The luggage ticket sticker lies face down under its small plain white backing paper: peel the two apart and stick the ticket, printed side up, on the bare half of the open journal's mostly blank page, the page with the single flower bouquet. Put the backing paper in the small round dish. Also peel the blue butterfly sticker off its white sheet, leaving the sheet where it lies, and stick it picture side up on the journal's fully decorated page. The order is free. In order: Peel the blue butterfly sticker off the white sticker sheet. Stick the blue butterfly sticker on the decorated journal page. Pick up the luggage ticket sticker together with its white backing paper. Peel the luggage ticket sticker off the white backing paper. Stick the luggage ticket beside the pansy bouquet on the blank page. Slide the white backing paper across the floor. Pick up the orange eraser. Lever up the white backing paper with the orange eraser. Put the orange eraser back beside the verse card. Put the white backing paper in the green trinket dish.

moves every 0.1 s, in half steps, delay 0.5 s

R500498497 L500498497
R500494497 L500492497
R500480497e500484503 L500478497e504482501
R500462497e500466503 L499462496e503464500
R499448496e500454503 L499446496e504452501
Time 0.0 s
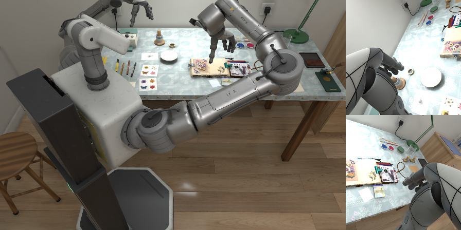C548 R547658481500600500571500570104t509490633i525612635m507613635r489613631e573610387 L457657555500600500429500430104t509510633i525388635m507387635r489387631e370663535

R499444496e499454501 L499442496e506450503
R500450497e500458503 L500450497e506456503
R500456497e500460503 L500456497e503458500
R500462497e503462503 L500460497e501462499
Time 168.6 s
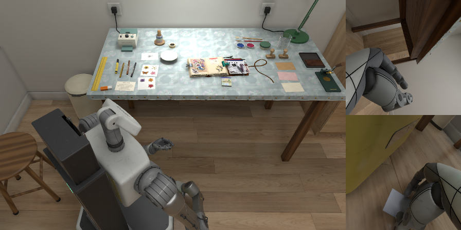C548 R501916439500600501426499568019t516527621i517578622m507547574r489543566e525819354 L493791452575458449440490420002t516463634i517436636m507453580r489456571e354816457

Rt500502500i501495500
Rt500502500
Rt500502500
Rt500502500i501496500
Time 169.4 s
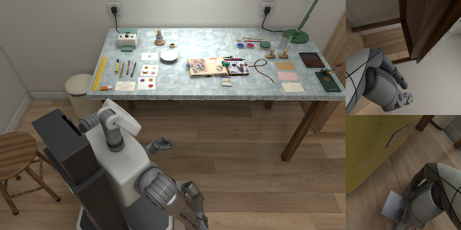C548 R501916439499600501426499568012t517532621i518572622m507548569r489546562e525820354 L493791452575458449440490420002t516463634i517436636m507453580r489456571e354816457

R504488493t497486501i498513501m500499509r500498509
Rt498488500m500500508
R500498500t499493500i499506500r500499504
Rm500500502
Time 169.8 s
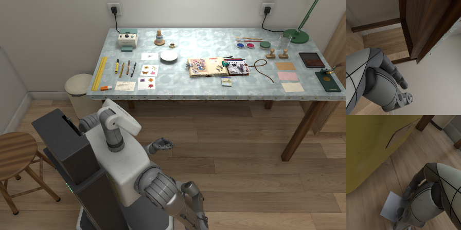C548 R501916439500600501426499568009t517534621i518570622m507548569r489546562e525820354 L493791452575458449440490420002t516463634i517436636m507453580r489456571e354816457

hold
hold
hold
hold
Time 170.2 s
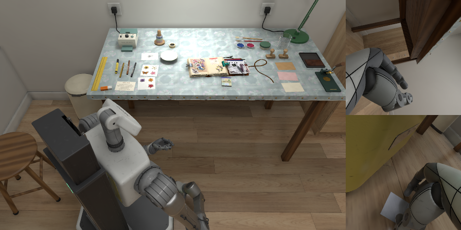C548 R502914437498600502425497566026t515522622i517581623m507547578r489544570e526819352 L493791452575458449440490420002t516463634i517436636m507453580r489456571e354816457

hold
R503500494
R506502491
R506504491
R504506496
R501508499
R500508500
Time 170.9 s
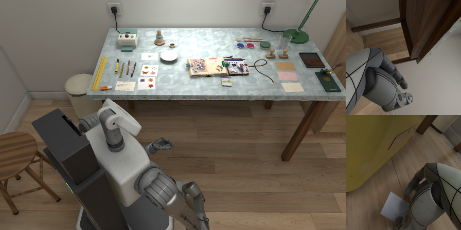C548 R502914437498600502425497566030t515519622i516583623m507547580r489543571e526819352 L493791452575458449440490420002t516463634i517436636m507453580r489456571e353816457

hold
R500506500
hold
Rt500500502i500500501
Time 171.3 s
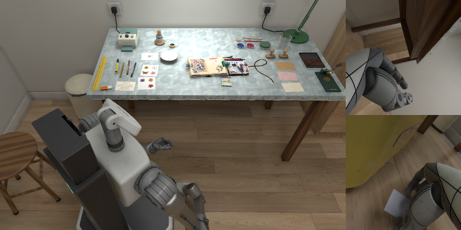C548 R503915436498600502425497566030t515519622i516583623m507547580r489543571e526819351 L493791452575458449440490420002t516463634i517436636m507453580r489456571e353816457

Rt500502502i500498501
Rt501505501i501495500
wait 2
Ri500496501
Ri500496501
Rt500500501
Ri501495500
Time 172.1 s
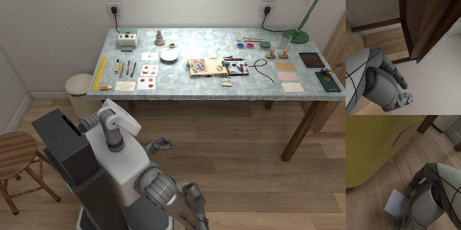C548 R503916436498600502425498566030t515519622i516582623m507547580r489543571e526819351 L493791452575458449440490420002t516463634i517436636m507453580r489456571e354816457

hold
Ri501495500
Ri500495500
Ri500499500
Rt500504500i500497499m500500499r500500499
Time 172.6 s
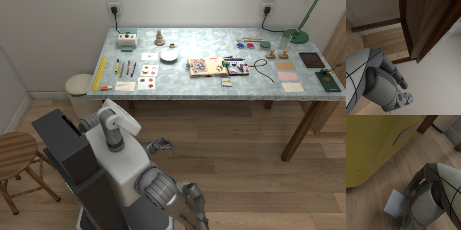C548 R503916436498600502425497566026t515520622i517578624m507547580r489543571e526819351 L493791452575458449440490420002t516463634i517436636m507453580r489456571e354816457

Rt500506500i500495498m500500496r500500497
hold
Rt500505500i501495499m500500497r500500497
Rt500505500m500500497r500500497
hold
Rt500505500m500500497r500500497
Rt500505500m500500497r500501497
hold
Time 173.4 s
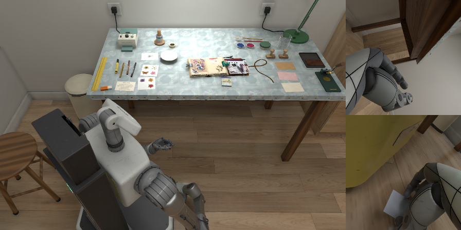C548 R503916436498600502425497566025t515520621i517576623m507547577r489543569e526819351 L493791452575458449440490420002t516463634i517436636m507453580r489456571e354816457

Rt500505500m500500497r500501498
hold
Rt500505500m500501498r500501499
hold
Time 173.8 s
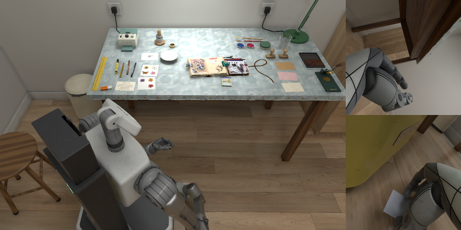C548 R503916436498600502425497566025t515520621i517576623m507547574r489543565e526819351 L493791452575458449440490420002t516463634i517436636m507453580r489456571e354816457

hold
Rt500504500i501496499
Rt500503501i500497500m500500502r500500501
Rt500503501m500499503r500500502
Rt500502501m500499503r500499503
Ri500498500m500499503
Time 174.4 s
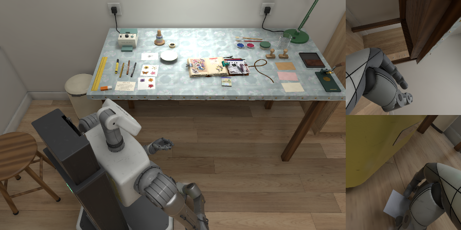C548 R503916436498600502425497566026t515520621i517576623m507548569r489545562e526819351 L493791452575458449440490420002t516463634i517436636m507453580r489456571e354816457

R500504500r500499502
R500504500499500499500m500500502r500500502
R500502500m500500502
hold
R501500499r500500501
R500500500499500499500m500500501
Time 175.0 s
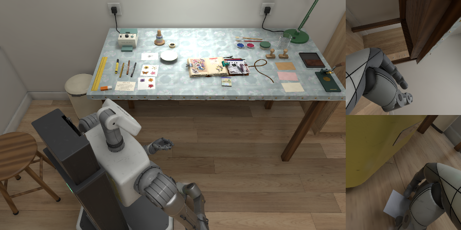C548 R503916436498600502425497566025t515520621i517576623m507547573r489544565e526819351 L493791452575458449440490420002t516463634i517436636m507453580r489456571e354816457

R500500500t499501500
Rt499501500
R499498499
Rt500501500i500498500
Rt500502500
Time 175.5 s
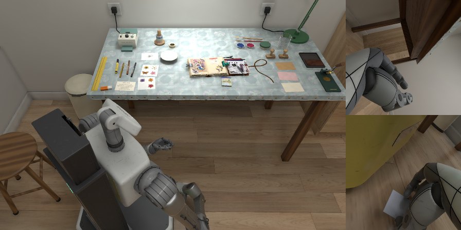C548 R503916436499600501425498566025t515520622i517576623m507547576r489544567e526819352 L493791452575458449440490420002t516463634i517436636m507453580r489456571e354816457

R500498500r500500501
R500496500t500503500i500498500m500500504r500499504
R500494500t501505500i501495500
R500494500t501505500
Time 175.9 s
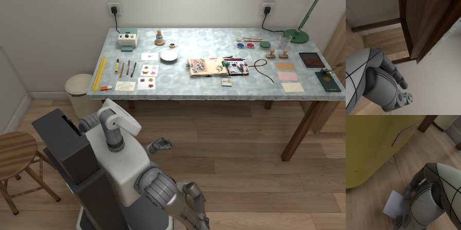C548 R503915436499600500425499566024t515521622i517575623m507547576r489544567e527819352 L493791452575458449440490420002t516463634i517436636m507453580r489456571e354816457

R500492500t501505500i501495500
R501490499t501505500i500495500
Rt501505500
Rt501505500i500495500
Rt501505500i501495500
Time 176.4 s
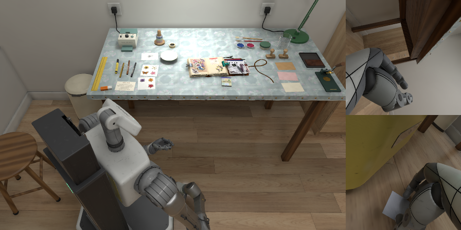C548 R503915436499600500425499566019t515524622i518572623m507547579r489543571e527819351 L493791452575458449440490420002t516463634i517436636m507453580r489456571e353816457

R500498500t501505500i501495500
Rt501505500i501495500
Rt501505500i500495500
Rt501504500i500495500
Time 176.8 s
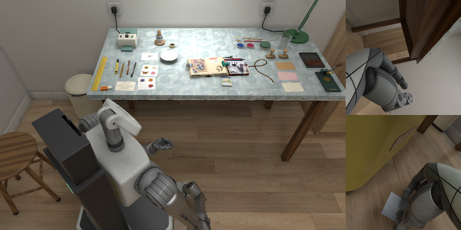C548 R503913436499600500425499566009t516530622i518566624m507547580r489543571e528818351 L493791452575458449440490420002t516463634i517436636m507453580r489456571e353816457

Rt501504500i500496500
R500494500t500504500
R500488500t501504500
R501484499503500503500t501505500
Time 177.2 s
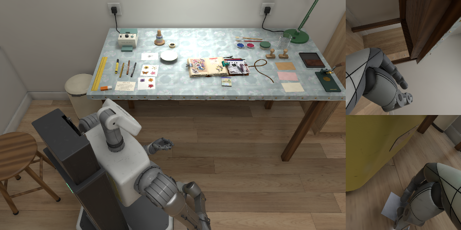C548 R503913436499600500425499566001t517536622i519561624m507547580r489543571e528818351 L493791452575458449440490420002t516463634i517436636m507453580r489456571e353816457

R506482497506500506500t500501500i500497499
R511486494509500511500t500501499m500500499r500500499
R517490491514500517500t500501499m500500498r500500498
R520496488519500521500
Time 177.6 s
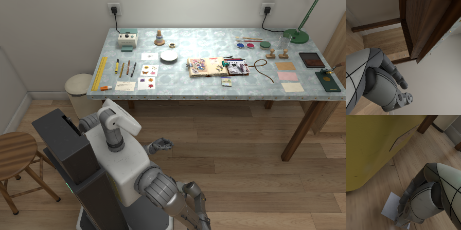C548 R503913436499600500425499566000t518541622i520556624m507547580r489543571e528818351 L493791452575458449440490420002t516463634i517436636m507453580r489456571e353816457

R521498487520500522500m500500498r500500498
R522498488522500524500
R521498490522500524500
R518500493520502520500
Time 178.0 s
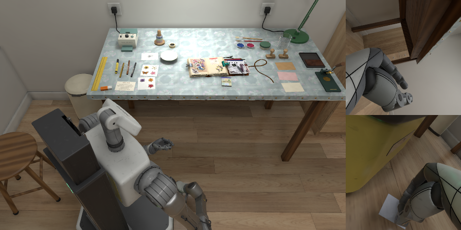C548 R504910435495600504425494566000t518542623i519556625m507547580r489543571e528817348 L493791452575458449440490420002t516463634i517436636m507453580r489456571e353816457

R514500494516502515500
R508500497509500508500
R504498499
hold
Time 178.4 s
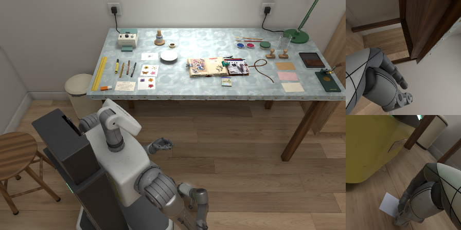C548 R508909434479596517427473563000t518542622i520555624m507547577r489543569e523820345 L493791452575458449440490420002t516463634i517436636m507453580r489456571e353816457

hold
Rt500499500i500499500
Ri500502501
hold
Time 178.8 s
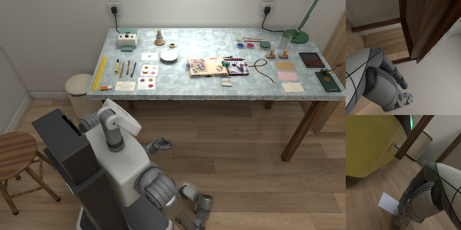C548 R511909433468591528432458560000t518542622i520555624m507547577r489543568e520821347 L493791452575458449440490420002t516463634i517436636m507453580r489456571e354816457

Rt500499500
Rt501503500i500502501
hold
Ri500502501
Rt500503500i500502501
hold
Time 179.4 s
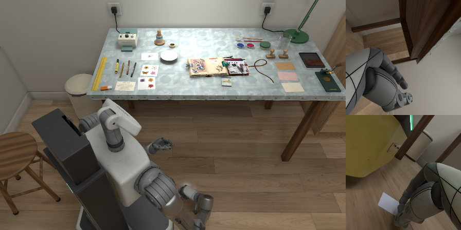C548 R511909433468591528432458560000t518541622i520557625m507547577r489543568e520821347 L493791452575458449440490420002t516463634i517436636m507453580r489456571e354816457

Rt500503500i500502501
Rt500503500i500502501
hold
Rt500499500i500496497m500500502r500500503
Rt499494499i500499496m500500503
Rt498491500i499503497
Rt498489500i498507499
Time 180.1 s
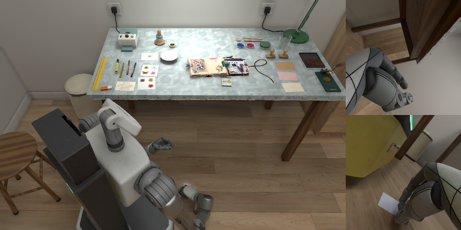C548 R511909433468591528432458560000t519546623i520561627m507547577r489543568e520821347 L493791452575458449440490420002t516463634i517436636m507453580r489456571e354816457

Ri499507500
hold
hold
hold
hold
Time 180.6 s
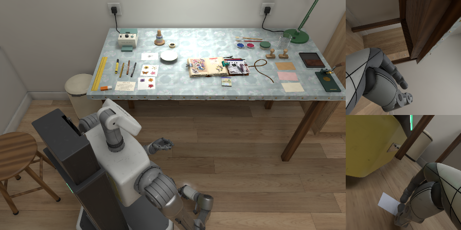C548 R511909433468591528432458560000t518540623i519562624m507547580r489543571e520821347 L493791452575458449440490420002t516463634i517436636m507453580r489456571e354816457

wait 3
Rt498487502i503493502
Rt498489502i503508504
Rt501506501i504515505
Rt505528496i502516504
Rt506531495i502509503
Rt504522496i501504503
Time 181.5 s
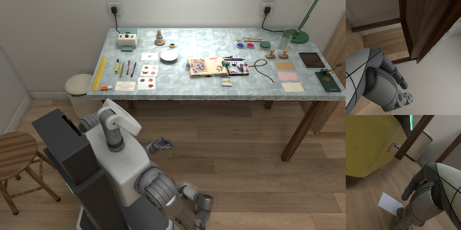C548 R511909433468591528432458560007t517534623i519567624m507547580r489543571e520821347 L493791452575458449440490420002t516463634i517436636m507453580r489456571e354816457

Rt502511497i500504502
Rt501504499i500505502
Rt500501501i500505502
Rt500500501i500505502
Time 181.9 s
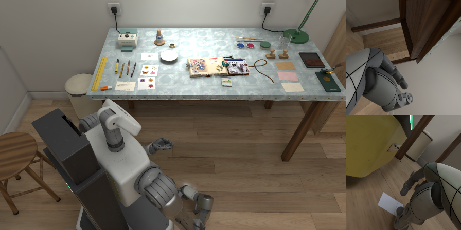C548 R511909433468591528432458560004t518543623i523580630m507547580r489543571e520821347 L493791452575458449440490420002t516463634i517436636m507453580r489456571e354816457

Rt500500501i501505501
Rt500499501i501505501
Ri501507501
Rt500499501i500501501
Rt500500501i500505500
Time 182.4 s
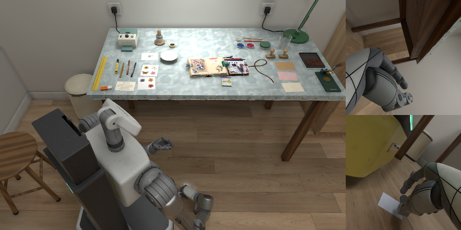C548 R511909433468591528432458560000t521558620i523588634m507547580r489543571e520821347 L493791452575458449440490420002t516463634i517436636m507453580r489456571e354816457

Rt500500501i500505500
Rt500500501
Rt500500501i500504500
Ri500504500
hold
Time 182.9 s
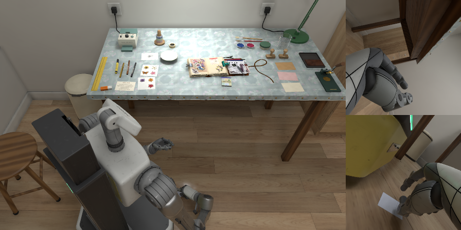C548 R511909433468591528432458560000t521557622i524595635m507547580r489543571e520821347 L493791452575458449440490420002t516463634i517436636m507453580r489456571e354816457

Ri500503500
Rt500501500i500503500
Rt501504499i500503500
Rt501507497i500503500
Rt501507497i500504500
Rt503512493i500502500
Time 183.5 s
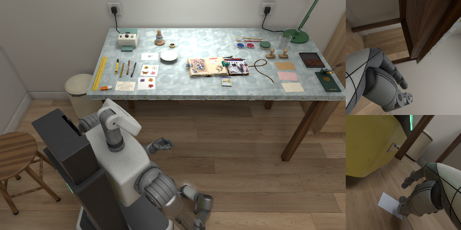C548 R511909433468591528432458560001t521558623i525603635m507547580r489543571e520821347 L493791452575458449440490420002t516463634i517436636m507453580r489456571e354816457

Rt502509495i501516494
Rt501506497i501517493
hold
hold
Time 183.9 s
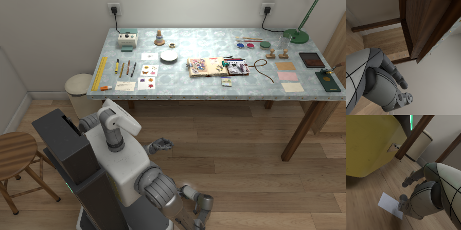C548 R511909433468591528432458560000t522563622i525607635m507547580r489543571e520821347 L493791452575458449440490420002t516463634i517436636m507453580r489456571e354816457

hold
hold
hold
hold
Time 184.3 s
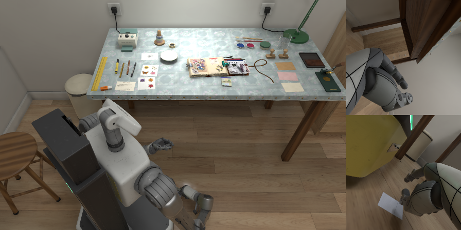C548 R511909433468591528432458560000t524572617i526624630m507547580r489543571e520821347 L493791452575458449440490420002t516463634i517436636m507453580r489456571e354816457

hold
Ri501505497
hold
hold
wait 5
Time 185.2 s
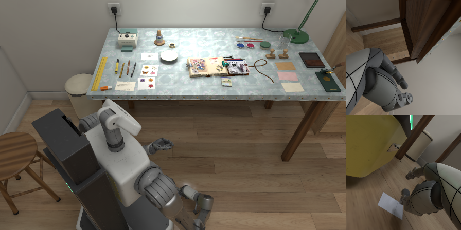C548 R511909433468591528432458560000t524572617i526630626m507547580r489543571e520821347 L493791452575458449440490420002t516463634i517436636m507453580r489456571e354816457

hold
R503500500494500494500
R506502497488498486500
R511502497483496478500
R513502496478494473500
R511500497477494472500
R511500497478494473500
R513502496480494475500
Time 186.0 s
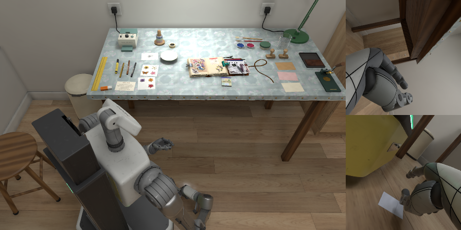C548 R511909433471592525431461561001t524572617i527631625m507547580r489543571e520821347 L493791452575458449440490420002t516463634i517436636m507453580r489456571e354816457

R510506496481496479500
R507508498487498485500
R504510499493498490500
R501510499
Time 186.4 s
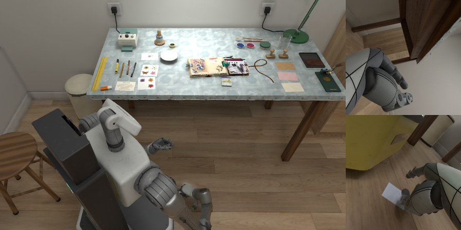C548 R514910431488599510423485562001t524572617i527631625m507547580r489543571e528817345 L493791452575458449440490420002t516463634i517436636m507453580r489456571e354816457

R500510500
hold
hold
hold
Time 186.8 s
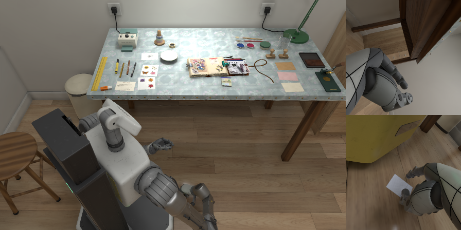C548 R516912430502600499421502561001t524572617i527631625m507547580r489543571e535814348 L493791452575458449440490420002t516463634i517436636m507453580r489456571e354816457

R499500501
R497502503
R499504501
R500506500
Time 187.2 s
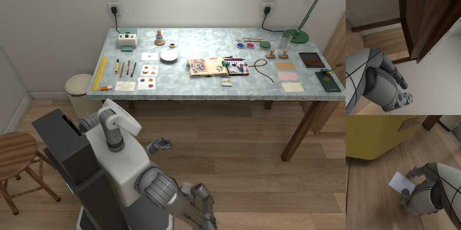C548 R517914430503600498420503560001t524572617i527631625m507547580r489543571e535814350 L493791452575458449440490420002t516463634i517436636m507453580r489456571e353816457

R501506499
R503506497
R504506496i499498501
R504506496i499493504
R504508496i499493504
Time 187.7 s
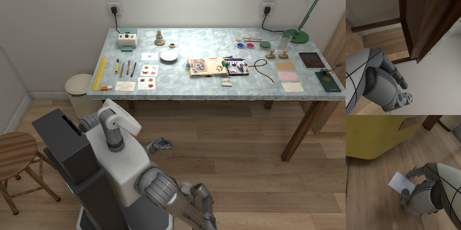C548 R516914430503600498420503560001t524572617i527631625m507547580r489543571e534814350 L493791452575458449440490420002t516463634i517436636m507453580r489456571e353816457

R504508496499500499500
R504508496i499493504
Ri499493504
Ri499493504
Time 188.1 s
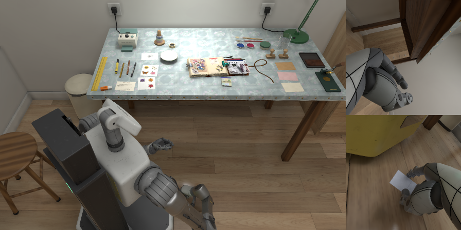C548 R517916430502600499420503560002t524572617i527633624m507547580r489543571e533815351 L493791452575458449440490420002t516463634i517436636m507453580r489456571e353816457

Ri499493504
Ri500493504
R504504496
R506506494i500493504
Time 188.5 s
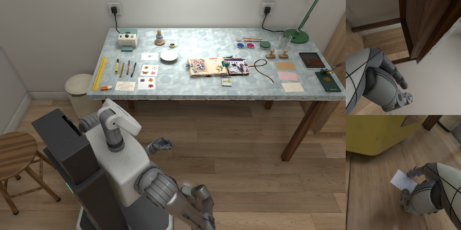C548 R517916430501600499420501560002t524572617i527634624m507547580r489543571e533815351 L493791452575458449440490420002t516463634i517436636m507453580r489456571e353816457

R506506494i500493504
R506506491i500493504
R507506490i499494504
R508506491
R507506493i500494504
R507506493
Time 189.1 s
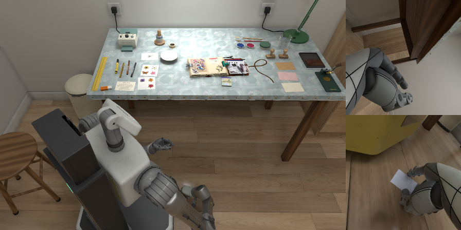C548 R518916429501600499420501560003t524572617i527636623m507547580r489543571e533815351 L493791452575458449440490420002t516463634i517436636m507453580r489456571e354816457

R508506491
hold
R504504493t500501498
Rt500498500
